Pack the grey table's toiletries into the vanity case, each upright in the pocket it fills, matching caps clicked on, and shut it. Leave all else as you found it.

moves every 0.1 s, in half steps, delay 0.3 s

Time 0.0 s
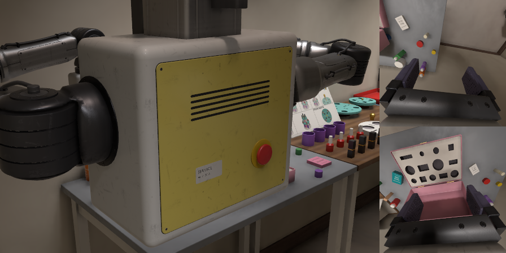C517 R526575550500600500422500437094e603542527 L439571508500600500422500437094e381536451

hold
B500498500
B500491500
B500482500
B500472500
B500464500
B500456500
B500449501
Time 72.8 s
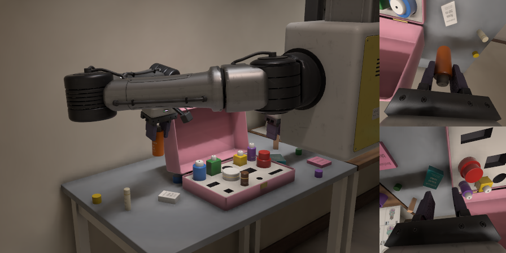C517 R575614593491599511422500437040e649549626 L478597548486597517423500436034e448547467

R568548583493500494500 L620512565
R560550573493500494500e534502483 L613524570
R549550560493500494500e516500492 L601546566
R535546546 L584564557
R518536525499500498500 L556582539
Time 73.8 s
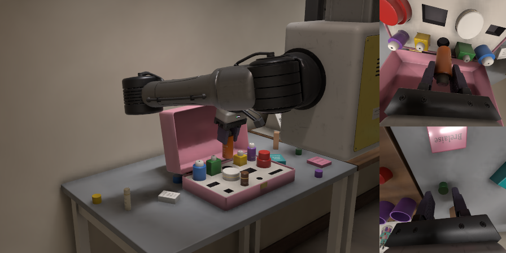C517 R604635627500600500422500437040e676551617 L530612573487598517423500437034e470560518

hold
hold
L500500500
hold
R500502500
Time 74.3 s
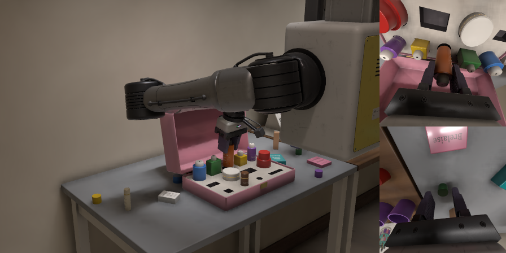C517 R604635627500600500422500437040e675551617 L530618573487598517423500437034e470563518

R500512500 L500506500
R500522500 L498512501
R500530500 L498516501
R499532498 L500518500
R500524500 L500526500
R502514499 L500534500
L499530498
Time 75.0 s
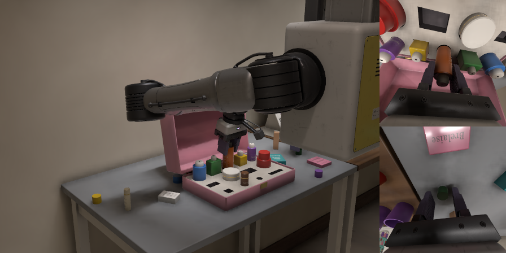C517 R603639627500600500422500437040e674552618 L530620573487598517423500437034e470564517

R500502500 L500520500
L500508500
hold
hold
L500500500
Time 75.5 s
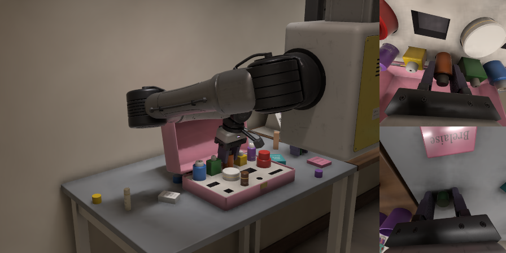C517 R604643627500600500422500437040e673554618 L530627573487598517422500437034e471568517

R500500500500500500460 L500500500500500500510
L500500500500500500509
hold
hold
hold
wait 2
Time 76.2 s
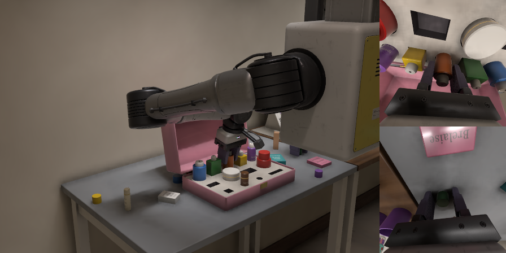C517 R603643627500600500422500437039e673554618 L530627573487598517423500437040e471568517

hold
R500496500 L500498500
R500486500 L500486500
R497472497 L499470498
R482458488500498500500 L496448495
R465446475 L489436487e483458494
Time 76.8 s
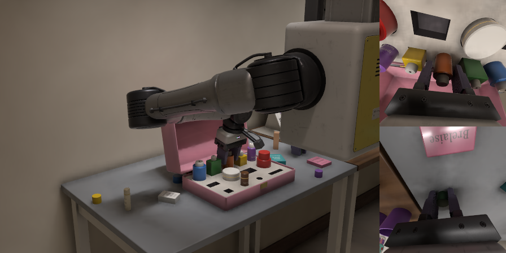C517 R603643627500600500422500437023e673554618 L530627573487598517422500437043e471568517

R446438461500496500500 L465434471
R432434451499494498500 L442442454
R421436440497494499500e442484527 L418456437497502499500
R417438435498494501500e427482528 L402468429
R413444435500492500500e415486529 L392486426497502499500
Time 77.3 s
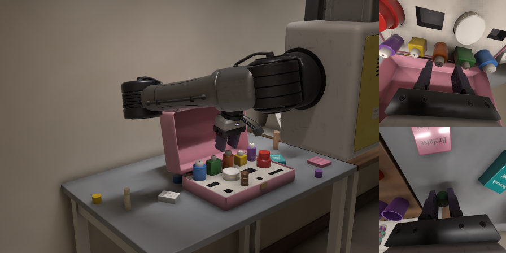C517 R597631623500600501423500436023e672551619 L527614570487598517422501437043e467560514

R410450434500490500500e403488527 L388496427495500498500
R409456430500490500500e395488523 L383508431494500496500
R406462429500492500500 L380516439494500496500
R404472428500492500500 L375528449494500496500
R402478429498490501500 L375534458492500495500
